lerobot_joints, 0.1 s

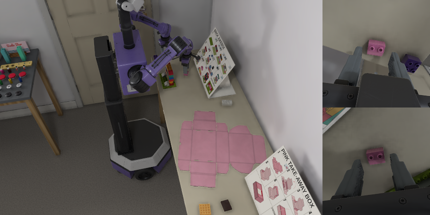R joints 123 -15 47 86 122 59 80, 428 96 46, 0 0 -100, -46 -89 0, 48. L joints 95 95 72 139 -70 -98 -5, 329 326 47, 0 0 -100, -98 -18 0, 48. Torso joints 682. Base. Camera 2 -1501 1479, 9 66 -74, 98 -20 -5
{"right_j1.pos": 123.0, "right_j2.pos": -14.8, "right_j3.pos": 46.7, "right_j4.pos": 85.7, "right_j5.pos": 122.3, "right_j6.pos": 59.2, "right_j7.pos": 80.2, "right_grip.pos": 51, "left_j1.pos": 94.8, "left_j2.pos": 95.2, "left_j3.pos": 72.2, "left_j4.pos": 138.8, "left_j5.pos": -70.1, "left_j6.pos": -98.0, "left_j7.pos": -5.2, "left_grip.pos": 52, "t1.pos": 681.8, "forward.pos": 0.0, "left.pos": 0.0, "turn_left.pos": 0.0}

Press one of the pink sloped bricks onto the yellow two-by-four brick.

{"right_j1.pos": 121.2, "right_j2.pos": -14.7, "right_j3.pos": 46.8, "right_j4.pos": 85.3, "right_j5.pos": 120.5, "right_j6.pos": 58.9, "right_j7.pos": 81.1, "right_grip.pos": 51, "left_j1.pos": 94.8, "left_j2.pos": 95.1, "left_j3.pos": 72.2, "left_j4.pos": 138.8, "left_j5.pos": -70.0, "left_j6.pos": -98.1, "left_j7.pos": -5.1, "left_grip.pos": 52, "t1.pos": 681.4, "forward.pos": 0.0, "left.pos": 0.0, "turn_left.pos": 0.0}
